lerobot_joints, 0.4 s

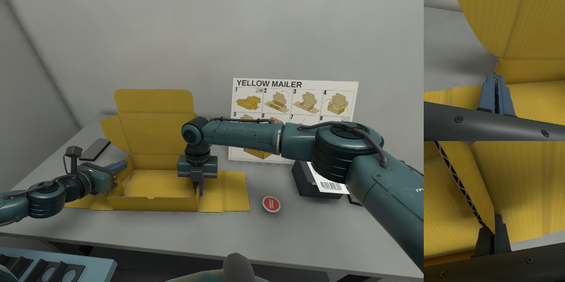R joints 84 -5 -101 66 98 -82 66, 431 89 17, -17 -1 -99, 7 -100 0, 3. L joints 20 89 -56 122 -26 -25 106, 467 348 62, 89 -19 -41, -21 -98 0, 2. Torso joints 340. Base. Head 7 39. Camera 113 9 479, 77 10 -63, 12 -99 0
{"right_j1.pos": 84.4, "right_j2.pos": -5.4, "right_j3.pos": -100.7, "right_j4.pos": 65.6, "right_j5.pos": 98.1, "right_j6.pos": -82.2, "right_j7.pos": 66.0, "right_grip.pos": 2, "left_j1.pos": 20.4, "left_j2.pos": 88.5, "left_j3.pos": -55.9, "left_j4.pos": 122.5, "left_j5.pos": -26.1, "left_j6.pos": -24.6, "left_j7.pos": 106.0, "left_grip.pos": 2, "t1.pos": 340.1, "forward.pos": 0.0, "left.pos": 0.0, "turn_left.pos": 0.0, "pan.pos": 7.0, "tilt.pos": 39.0}

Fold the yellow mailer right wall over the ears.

{"right_j1.pos": 85.2, "right_j2.pos": -4.0, "right_j3.pos": -99.6, "right_j4.pos": 67.7, "right_j5.pos": 98.4, "right_j6.pos": -82.1, "right_j7.pos": 66.6, "right_grip.pos": 16, "left_j1.pos": 19.8, "left_j2.pos": 88.0, "left_j3.pos": -56.4, "left_j4.pos": 122.0, "left_j5.pos": -27.8, "left_j6.pos": -25.1, "left_j7.pos": 106.5, "left_grip.pos": 0, "t1.pos": 339.5, "forward.pos": -0.2, "left.pos": -0.3, "turn_left.pos": 0.0, "pan.pos": 7.1, "tilt.pos": 39.0}
